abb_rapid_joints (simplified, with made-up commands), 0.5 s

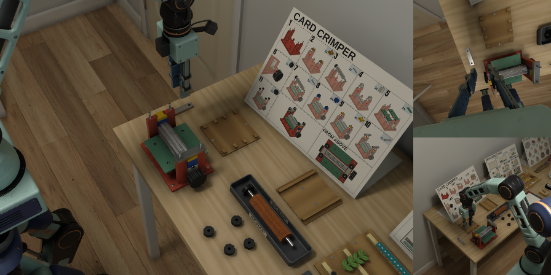R joints -5 29 -2 102 1 48 5, 521 29 163, 0 0 -100, -4 -100 0, 32. Torso joints 376. Base. Camera 63 -766 1104, 35 51 -78, 83 -56 1
MoveAbsJ [-5.1,29.2,-2.0,102.2,1.1,48.5,4.8], v10, fine, tool0;
g_MoveTo 32.2;
Set_torso [376.3];
Set_base [0.0,0.0,0.0];

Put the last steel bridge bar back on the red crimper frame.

MoveAbsJ [-9.6,39.9,-1.2,97.6,1.1,42.0,10.0], v200, fine, tool0;
Set_base [0.1,-0.1,0.0];
